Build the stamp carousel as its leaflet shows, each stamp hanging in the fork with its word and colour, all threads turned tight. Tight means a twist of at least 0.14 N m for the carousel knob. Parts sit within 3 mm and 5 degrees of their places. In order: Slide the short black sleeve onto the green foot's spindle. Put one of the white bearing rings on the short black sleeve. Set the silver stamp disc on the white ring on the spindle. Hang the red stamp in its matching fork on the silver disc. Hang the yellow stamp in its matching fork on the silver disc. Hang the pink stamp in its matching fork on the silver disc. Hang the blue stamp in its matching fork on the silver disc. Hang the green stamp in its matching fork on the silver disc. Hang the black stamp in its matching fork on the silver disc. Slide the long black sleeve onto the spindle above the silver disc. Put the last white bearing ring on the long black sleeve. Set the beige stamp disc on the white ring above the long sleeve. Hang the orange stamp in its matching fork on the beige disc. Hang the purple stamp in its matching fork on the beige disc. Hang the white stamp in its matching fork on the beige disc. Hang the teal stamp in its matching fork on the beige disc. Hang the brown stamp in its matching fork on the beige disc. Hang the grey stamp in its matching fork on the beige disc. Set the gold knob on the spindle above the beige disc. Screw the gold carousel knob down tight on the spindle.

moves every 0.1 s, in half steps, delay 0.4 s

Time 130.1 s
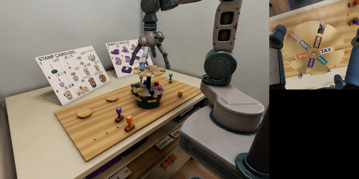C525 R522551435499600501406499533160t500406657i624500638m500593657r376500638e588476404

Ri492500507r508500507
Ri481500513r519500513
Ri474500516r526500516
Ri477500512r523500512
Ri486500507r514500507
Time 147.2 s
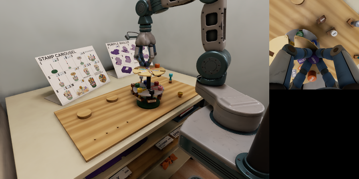C525 R519555451502600500587499549020t500481656i519500657m500520656r479500657e575477409

Rt500499500i501500500m500501500r499500500
Rt500497500i503500500m500503500r497500500
Rt500495500i505500500m500505500r495500500
R500496500t500493500i509500500m500507500r494500500
R500474500i507500500m500505500
R499454503502498499500t500497501i504500500r498500500
R500452517500490500500
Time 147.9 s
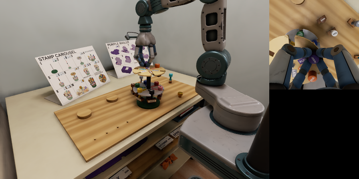C525 R519555451502600500587499549025t500478657i521500657m500522657r477500657e575477409

R499464537500478500500
R496506565500464500500
R493548579498454501500m500500501
R491582580498452501500
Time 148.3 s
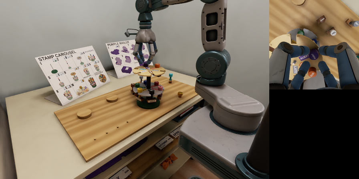C525 R519550451502600500587499549037t500472657i528500657m500528657r472500657e576477409

R493600569501456502500
R496608548501456504500
R502608529501458504500
R505588513501472502500e494522525
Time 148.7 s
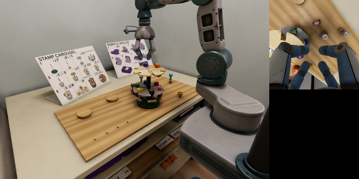C525 R518550463501600499572499569038t500471657i528500657m500528657r472500657e571480416

R503562501503488501500e497516516
R501532497503496501500
hold
hold
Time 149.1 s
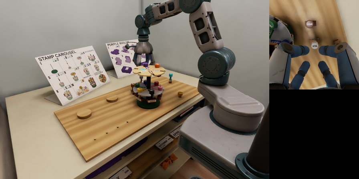C525 R517572475500600499546501589038t500471657i528500657m500528658r472500657e566485426

hold
R500522500
R499546498
R499554498
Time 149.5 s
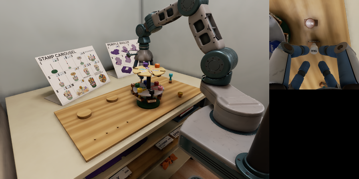C525 R518581475500600500541500591038t500471657i528500657m500528658r472500657e565487428

R500546500
R500526500
hold
hold
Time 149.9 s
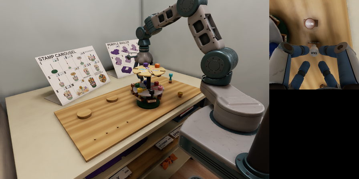C525 R518586475500600500541500591038t500471657i528500657m500528658r472500657e564488429

hold
Rt500505500i495500500m500494500r504500500
hold
Rt500505500i495500500m500494500r504500500
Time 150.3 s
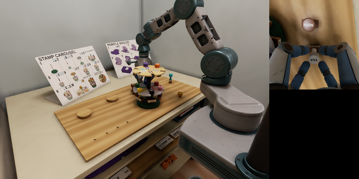C525 R518592475500600500541500591038t500471657i528500657m500528658r472500657e562490431

Rt500505500i495500500m500494500r504500500
Rt500505500i495500500m500494500r504500500
R500500500500498500500t500505500i495500500m500497499r504500500
Rt500500499i498500500m500499499r504500500
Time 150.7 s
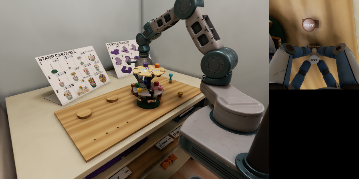C525 R518592475500600500541500591030t500475658i525500657m500524658r474500657e562490431

R500498500t500505497i494500497m500491496r506500497
R497476499t500510495i487500493m500483492r512500494
R488446496500498500500t500513494i482500490m500478489r517500491
R463422486500492500500
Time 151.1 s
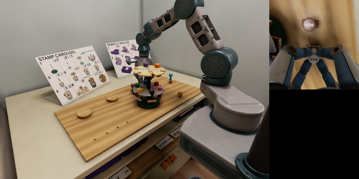C525 R518592475500600500540500591023t500479658i521500658m500521659r478500658e562490431

R439408473500484500500
R427406457499482498500m500480490
R426412442499480498500
R430424425500480500500
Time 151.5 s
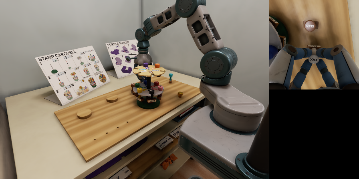C525 R516584474500600500539500592020t500480657i519500657m500519658r480500657e563488429

R437432410500482500500
R453444394500484500500
R470456383498486501500
R490468378497488499500
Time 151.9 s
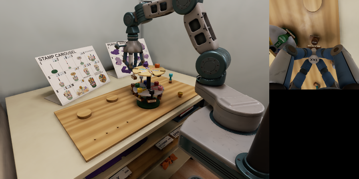C525 R500564464500600500526500597020t500480657i519500657m500519658r480500657e558486423

R507480378499488498500e534484460
R529492387500490500500
R550502409498492501500
R555510452497494499500
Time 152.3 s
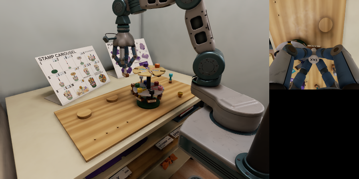C525 R491553441499600500514500599020t500480657i519500657m500519658r480500657e557482412

R545516490497496499500
R527512505
hold
hold
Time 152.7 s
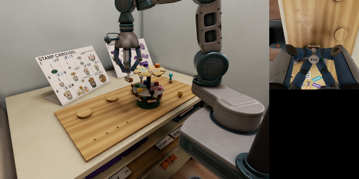C525 R497552420500600501508499600020t500480657i519500657m500519658r480500657e567478404

hold
R505500509502492499500
R511500513502484499500
R516500515502486499500
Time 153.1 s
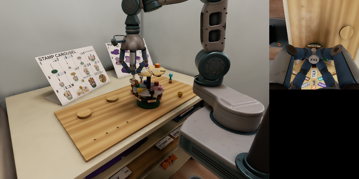C525 R503554418500600500506500600020t500480657i519500657m500519658r480500657e573477404

R522500520
R525500521
R522502520
R516504515
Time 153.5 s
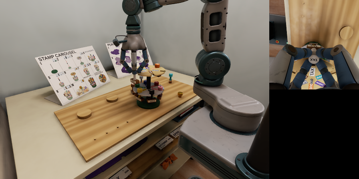C525 R504554420500600501499499600020t500480657i519500657m500519658r480500657e573477404

R510508509
hold
hold
hold
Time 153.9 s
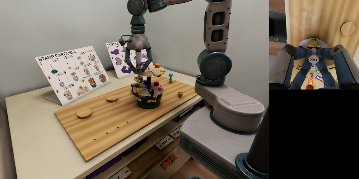C525 R509554424500600501497499600020t500480657i519500657m500519658r480500657e577477404

Rt500506498i491500496m500490496r509500496
Rt500499500i501500500m500499500r501500500
Rt500498500i502500500m500502500r498500500
R500502500500502500500t500496500i504500500m500504500r496500500
Rt500493500i507500500m500509499r493500500
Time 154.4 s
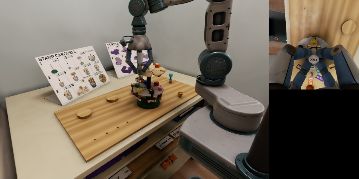C525 R510555425500600501497499600020t500480657i519500657m500519658r480500657e578477404

R500496500t500492500
R500474500m500505499
R504450505t500499500m500501500
R517442528
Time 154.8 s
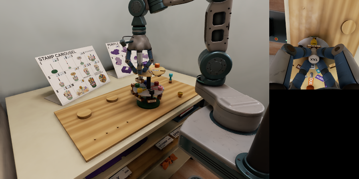C525 R510555425500600501498499600027t500477657i523500657m500523658r476500657e578477404

R531448555500504500500
R550474584500508500500
R561500601500508500500
R567520608500508500500
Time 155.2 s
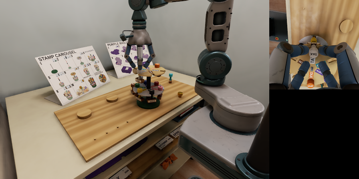C525 R511548426500600501498499600039t500471657i528500657m500529658r472500657e579477404

R567530608500510500500
R568534605500510500500
R568536605500508500500
R568540603502508499500
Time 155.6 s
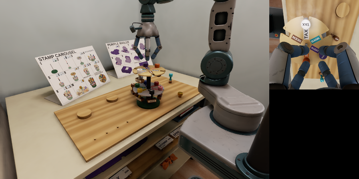C525 R522544445500600501503499600038t500471657i528500657m500529658r471500657e583477406

R567540601502508499500e506516551
R569542601502508499500e508520557
R571544600502508499500e509524559
R571548595502508499500
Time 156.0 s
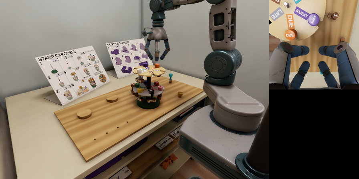C525 R537552468500600500510500600038t500471657i528500657m500529658r471500657e585478413

R572554591500508500500
R568564586501508502500
R560572576502506499500
R538566550
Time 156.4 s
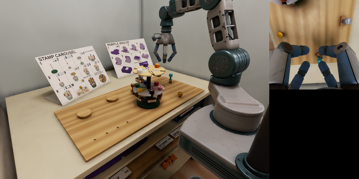C525 R553561489500600500516500599038t500471657i528500657m500529658r471500657e587482426

R515554524
R503530508
R500510500
hold
